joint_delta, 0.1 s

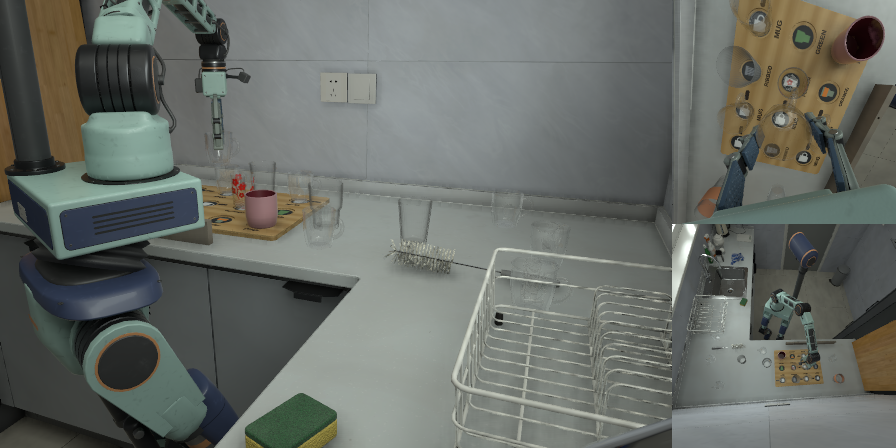R joints -61 53 -23 63 20 67 70, 446 481 198, 0 0 -100, -52 -86 0, 73. Torso joints 380. Base. Camera -273 -868 447, 61 73 -31, 76 -65 -1

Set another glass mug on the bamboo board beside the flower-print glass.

R477540509457505497540483
